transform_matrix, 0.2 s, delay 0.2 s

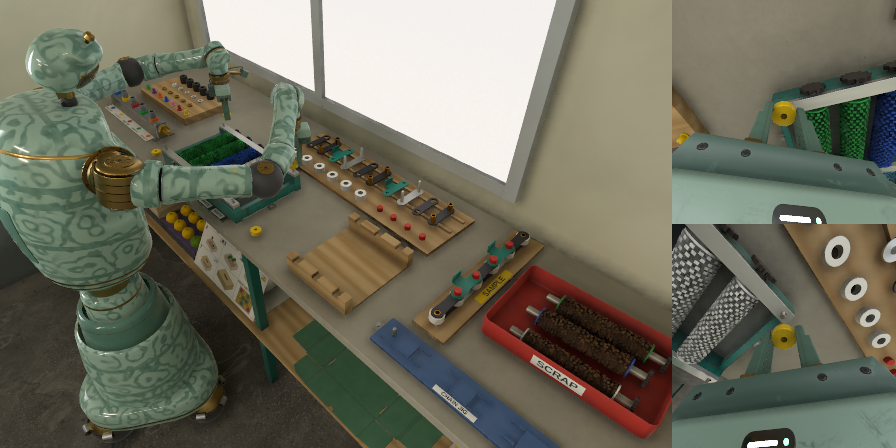R 573 -212 105, -1 0 -100, 88 -48 -1, 31. L 598 194 105, 0 -1 -100, -46 -89 1, 30. Base. Camera -121 -1181 888, 50 56 -66, 74 -68 -2
right matrix: 0.482 0.876 -0.007 0.573 0.876 -0.482 0.002 -0.212 -0.002 -0.007 -1.000 0.105; gripper: 0.031
left matrix: 0.886 -0.464 -0.001 0.598 -0.464 -0.886 -0.006 0.194 0.002 0.006 -1.000 0.105; gripper: 0.030
base: 0.000 0.000 0.000

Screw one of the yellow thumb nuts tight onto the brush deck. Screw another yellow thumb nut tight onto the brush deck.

right matrix: 0.481 0.876 -0.009 0.578 0.876 -0.481 0.000 -0.205 -0.004 -0.008 -1.000 0.102; gripper: 0.022
left matrix: 0.886 -0.465 -0.001 0.591 -0.465 -0.886 -0.006 0.198 0.002 0.006 -1.000 0.101; gripper: 0.021
